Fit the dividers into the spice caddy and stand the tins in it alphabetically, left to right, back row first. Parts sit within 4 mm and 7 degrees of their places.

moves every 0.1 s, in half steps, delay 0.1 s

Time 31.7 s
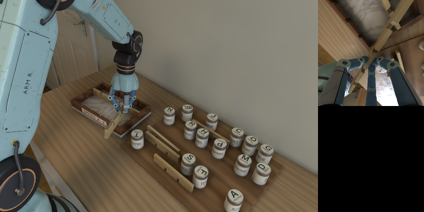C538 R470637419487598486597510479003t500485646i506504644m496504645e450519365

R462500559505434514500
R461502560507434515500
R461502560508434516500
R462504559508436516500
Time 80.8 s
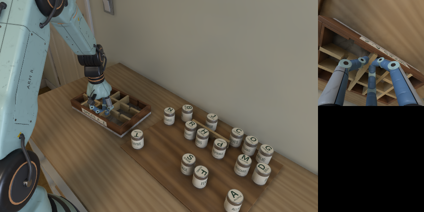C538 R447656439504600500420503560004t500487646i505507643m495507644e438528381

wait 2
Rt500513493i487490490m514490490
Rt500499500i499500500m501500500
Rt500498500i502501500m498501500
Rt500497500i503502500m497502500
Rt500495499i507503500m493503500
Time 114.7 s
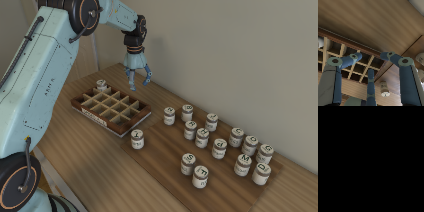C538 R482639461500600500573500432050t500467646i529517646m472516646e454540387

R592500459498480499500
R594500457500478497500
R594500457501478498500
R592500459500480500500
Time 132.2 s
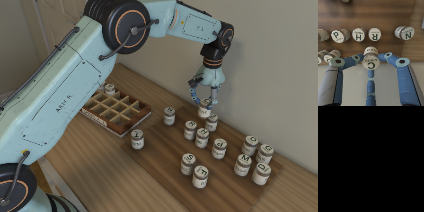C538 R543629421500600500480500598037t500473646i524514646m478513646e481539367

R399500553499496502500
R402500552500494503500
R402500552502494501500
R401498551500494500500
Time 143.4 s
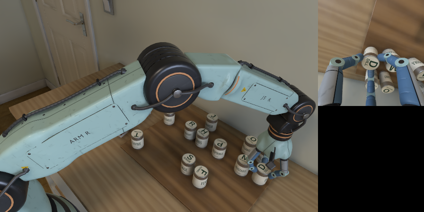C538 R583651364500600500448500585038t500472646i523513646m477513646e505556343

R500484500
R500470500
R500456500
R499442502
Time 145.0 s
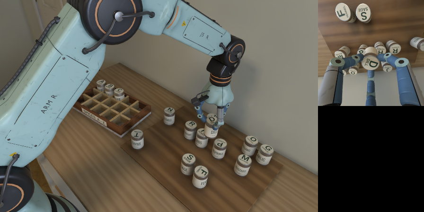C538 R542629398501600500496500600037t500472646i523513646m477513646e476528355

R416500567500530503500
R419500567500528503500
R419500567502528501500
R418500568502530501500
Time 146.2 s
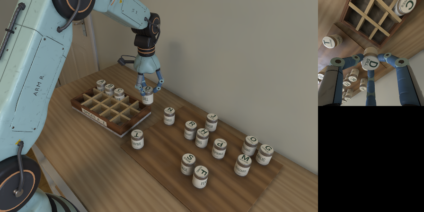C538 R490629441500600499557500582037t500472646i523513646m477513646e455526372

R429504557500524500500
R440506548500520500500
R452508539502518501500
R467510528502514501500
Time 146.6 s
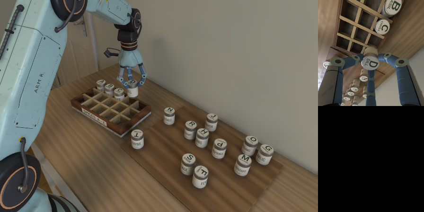C538 R475630453500600499571500571037t500472646i523513646m477513646e449529379

R480510517502508501500
R488510509
hold
R500500500500500500500
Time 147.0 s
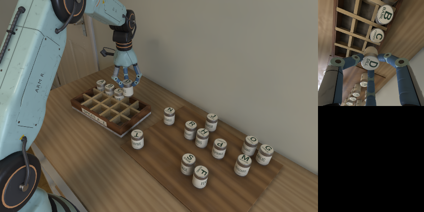C538 R471633456500600500575500567037t500472646i523513646m477513646e448531382

hold
hold
R502510501500498500500
R504520501500496500500
R504528501500496500500i481487490
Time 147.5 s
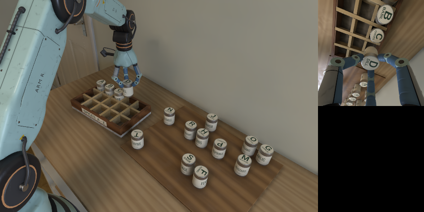C538 R471634456500600500574500567037t500472646i523513646m477513646e448532383

R502530501
R500526500
R498520499
R498518499
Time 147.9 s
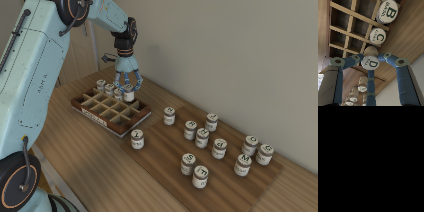C538 R472639457500600500573500568037t500472646i523513646m477513646e449534384

R500518500
R500522500
R500524500
R500526500
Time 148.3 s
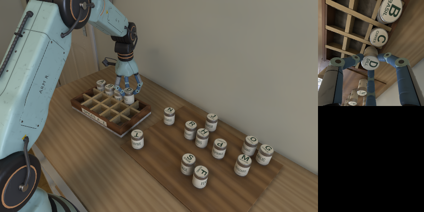C538 R472644456500600500573500568037t500472646i523513646m477513646e449536386

R500524500
R500518500
R502510501
R500506500
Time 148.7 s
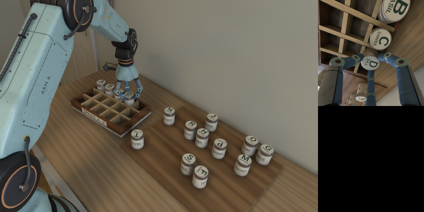C538 R472649456500600500573500568037t500472646i523513646m477513646e450538387

R500504500
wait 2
Rt500514495i485490493m515490493
Rt500505498i495497498m505496498
Rt500499500i501500500m499500500
Rt500497500i503501500m497502500
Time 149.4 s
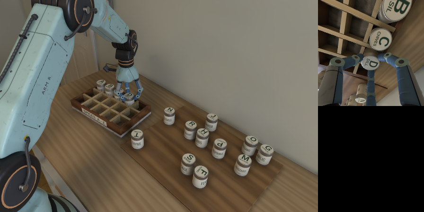C538 R472650456500600500573500568039t500472646i523513646m477514646e450538388

Rt500495500i504502500m496502500
hold
Rt500499500i503502500m497502500
Rt500500501
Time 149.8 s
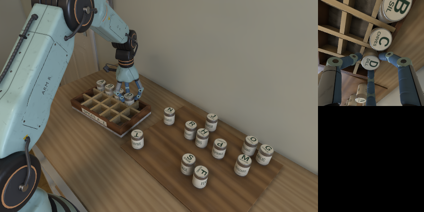C538 R472650456500600500573500568048t500467646i527515646m473516647e450538388

Rt500500501
Rt500499500i501501500
hold
R500490500
R500478500
R502464494
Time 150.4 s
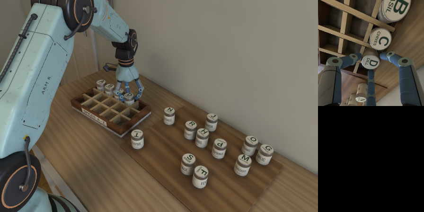C538 R472648456500600500573500568050t500466647i529516647m472517647e450538387

R508456486500502500500
R524462463500504500500
R542474439500506500500
R555484421500508500500
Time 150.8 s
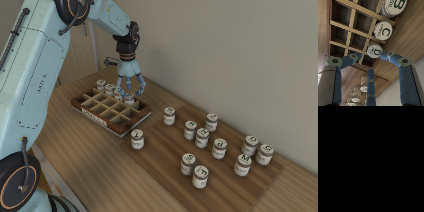C538 R475640451500600500574500567051t500466646i529516647m472517647e450532382

R559492412497508500500
R560498408497508500500
R560500408500508500500
R562500409500508500500
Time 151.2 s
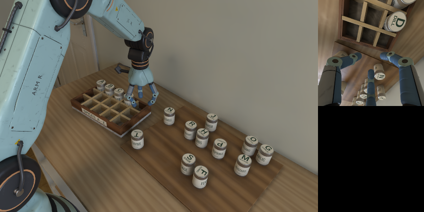C538 R488639431500600500578500562051t500466646i529516647m472517647e454525371

R562500409498508499500
R561500411498508499500
R562500409498508499500
R562500409498508499500
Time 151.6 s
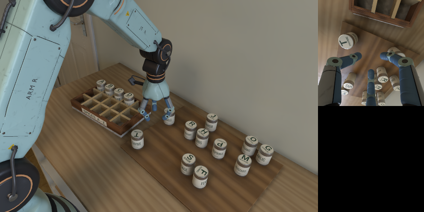C538 R502639411500600500582500557051t500466646i529516647m472517647e459520360

R560500408498510499500
R559500409498510499500
R563500407498508499500
R563502407498508499500
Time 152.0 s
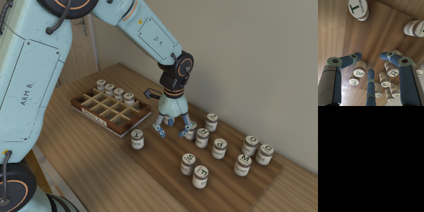C538 R515638390500600500586500551051t500466646i529516647m472517647e463518351

R561502411498508499500
R556502417498508499500
R549504427498506499500
R539506440498506499500
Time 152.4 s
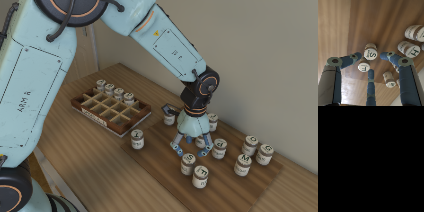C538 R527639371500600500589500546051t500466646i529516647m472517647e468518344

R532506454
R521508471500502500500
R512510484500502500500
R506506492
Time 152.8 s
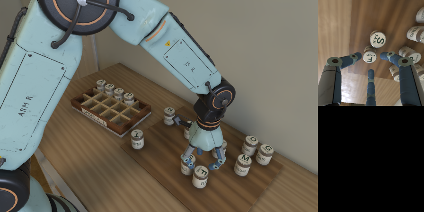C538 R533641362500600501590500544051t500466646i529516647m472517647e472519340

R502502497
hold
hold
R501514498
R504530498
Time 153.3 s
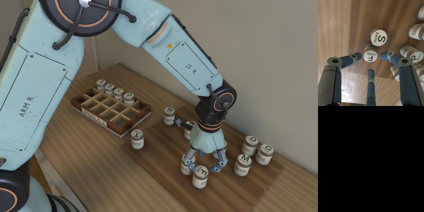C538 R534641361500600500590500543051t500466646i529516647m472517647e473520340

R504534498
R503532500
R500526500
R498520499
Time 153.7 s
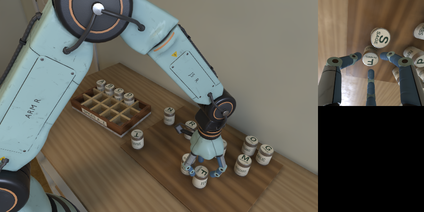C538 R535649361500600500590500544051t500466646i529516647m472517647e478523341

R500512500
R500508500
hold
hold
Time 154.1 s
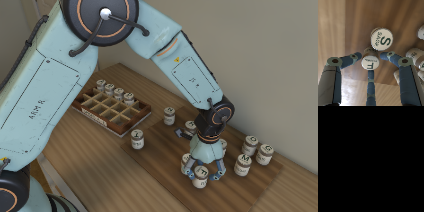C538 R535651361500600500590500544051t500466646i529516647m472517647e479524342

hold
Rt500505500i496498500m504497500
hold
Ri496498500
Rt500505500i496498500m504498500
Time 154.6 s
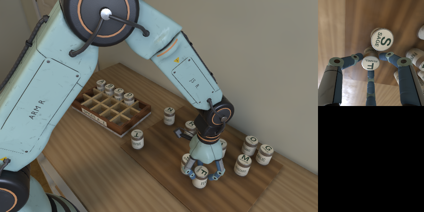C538 R534651361500600500590500544043t500470647i526515647m474515647e479524342

Rt500505500i496498500m504498500
Rt500501500i499500500m501500500
Rt500506497i491495496m509495496
Rt500512495i483490492m517490492
Rt500518492i478487488m522486488
Rt500517493i479488489m521487489
Ri479488490
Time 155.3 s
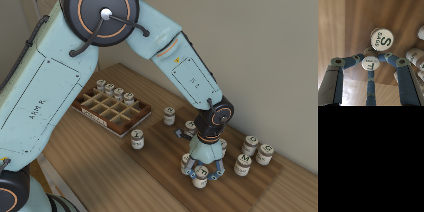C538 R534651361500600500590500544038t500473646i523513646m477514646e479524342

hold
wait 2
R500494500
R500484500
R500470500
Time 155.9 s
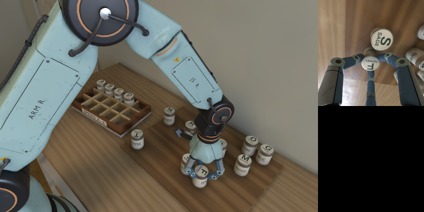C538 R534650361500600500590500544037t500473646i523513646m477513646e478524342

R500456500
R498442503
R495428506499496502500
R483430527497484500500
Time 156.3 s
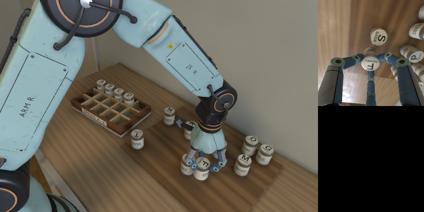C538 R534637362500600500590500545037t500473646i523513646m477513646e471518339

R465446558500466500500
R451468581500456500500
R444484590500452500500
R444496593500450500500
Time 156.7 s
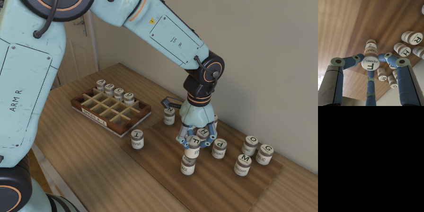C538 R526629375500600499575500566037t500473646i523513646m477513646e464515342

R443500595500450500500
R443500595502450501500
R441500593502450501500
R444500590502452501500
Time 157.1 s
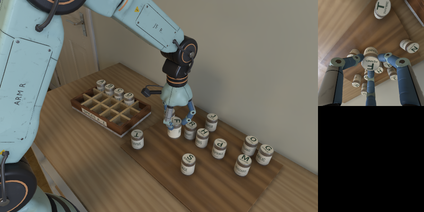C538 R512629398501600500541500591037t500473646i523513646m477513646e459516351

R444500593500450500500
R444500593500450500500
R443500592502450501500
R444500590500452503500
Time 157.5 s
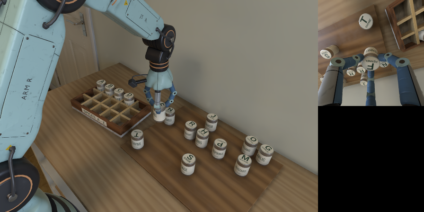C538 R502629416501600499509501600037t500473646i523513646m477513646e457518358

R444500593502452501500
R445502589502452501500
R452504579500458500500
R459506566500464500500
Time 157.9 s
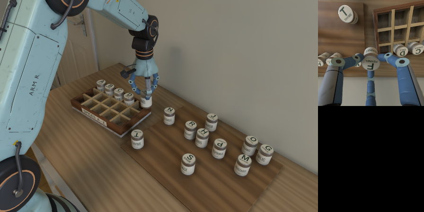C538 R490629436500600499473501596037t500473646i523513646m477513646e454522368

R468508554502472501500i481488491
R477510538502480501500
R486512522503486500500
R493508512501492498500
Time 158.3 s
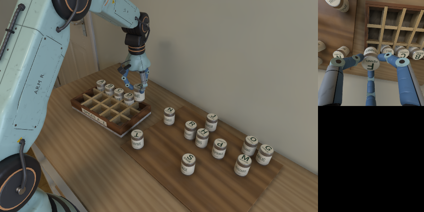C538 R483631446500600500454500589037t500473646i523513646m477513646e452527376

R498504503500498500500
hold
hold
hold
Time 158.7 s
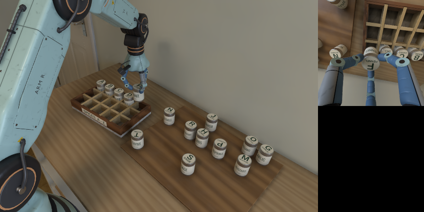C538 R483632447500600500452500588037t500473646i523513646m477513646e452528377

R497510500
R497522500500498500500
R499530502
R502530501
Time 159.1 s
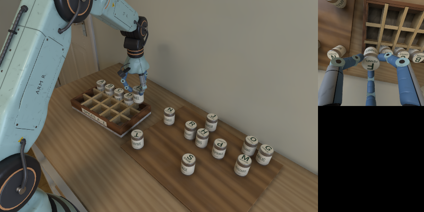C538 R482636447500600500452500588037t500473646i523513646m477513646e452529378

R500524500
R500520500
R500518500
R500518500
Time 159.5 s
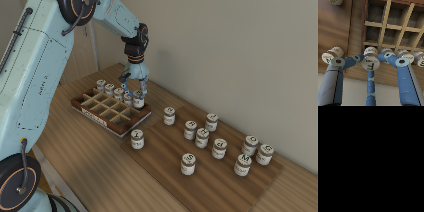C538 R482641447500600500452500588037t500473646i523513646m477513646e453531379

R500520500
R500524500
R500526500
R500524500
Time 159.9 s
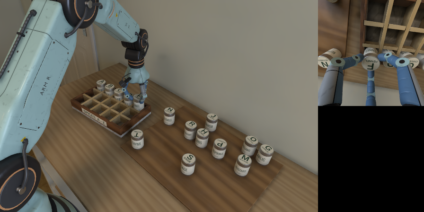C538 R482646447500600500452500588037t500473646i523513646m477513646e454533381

R500518500
R500512500
R500506500
R500504500
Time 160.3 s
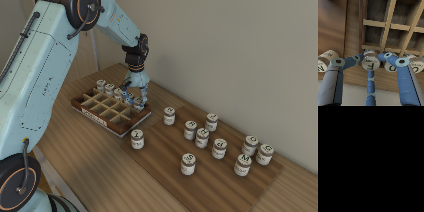C538 R482649447500600500452500588037t500473646i523513646m477513646e455535383

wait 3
Rt500509497i490494496m511493496
Rt500501500i499500500m501500500
Rt500498500i502501500m498501500
Rt500496500i503502500m497502500
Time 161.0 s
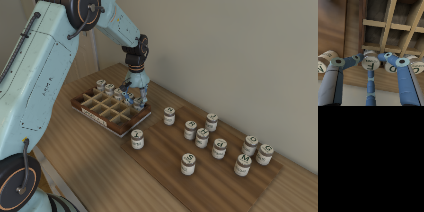C538 R482650447500600500452500588039t500472646i524514646m476514646e455535383

Ri503501500m497501500
Rt500497500i502501500m498501500
Ri502501500m498501500
Rm498501500
Rt500499500
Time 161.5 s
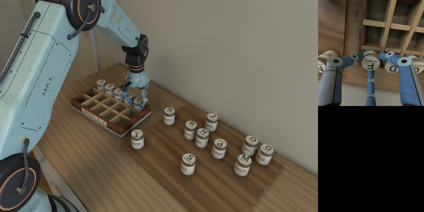C538 R482650447500600500452500588048t500468646i528516646m472516646e455535383

Ri501501500
R500492500
R500480500
R500466500
R498456499
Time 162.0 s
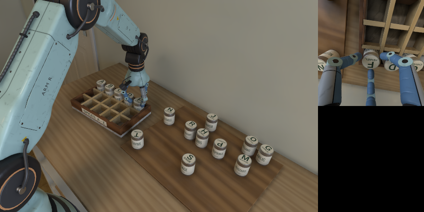C538 R482648448500600500452500588050t500467646i529516646m471516647e454534382

R498456499
R500466500
R502478501
hold
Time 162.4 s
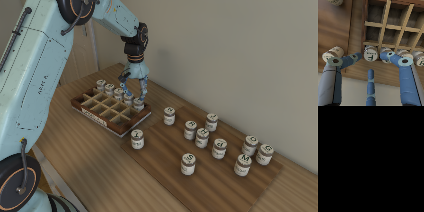C538 R482638448501600500452500588050t500467646i529516646m471516647e453530379

R500498500
hold
hold
B499498502
B499493506
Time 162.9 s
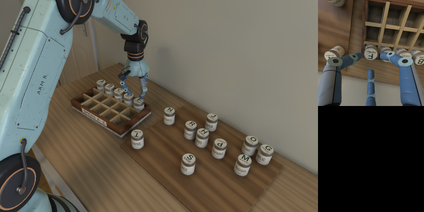C538 R482638447500600500452500588050t500467646i529516646m471516647e453530379

B498485512
B497478518
B497473523
B496469526
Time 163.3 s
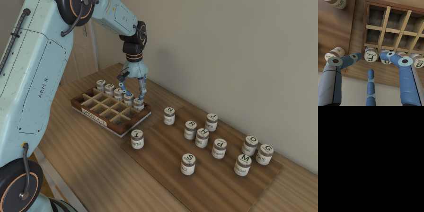C538 R481638445500600500449500586050t500467646i529516646m471516647e454530375

B496468527
B496469526
B497472522
B497477518
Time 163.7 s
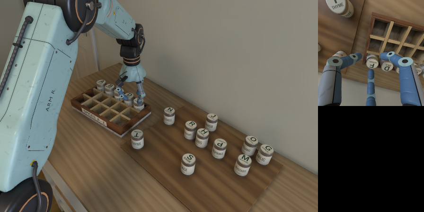C538 R479638437500600500442500582050t500467646i529516646m471516647e458530366

B498484514
B499492508
hold
hold
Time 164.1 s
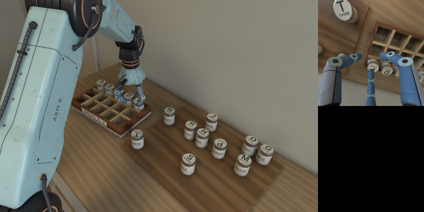C538 R479638433500600500439500579050t500467646i529516646m471516647e460530361

hold
hold
hold
hold
